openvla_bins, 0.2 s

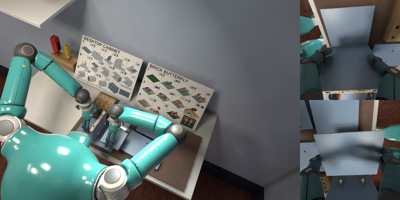R -188 191 1298, -13 58 81, -42 70 -57, 126, tips 0 -76 144, 12 77 145, -12 77 145. L -305 134 1315, 8 66 75, 51 -68 53, 88, tips 0 53 145, 12 -51 147, -12 -52 147. Base. Camera 1284, 13 -58 -80

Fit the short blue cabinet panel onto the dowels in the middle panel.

127 128 129 128 128 128 245 128 128 128 128 128 128 128 128 128 128 128 128 128 128 128 178 128 128 129 128 128 128 128 128 128 128 128 128
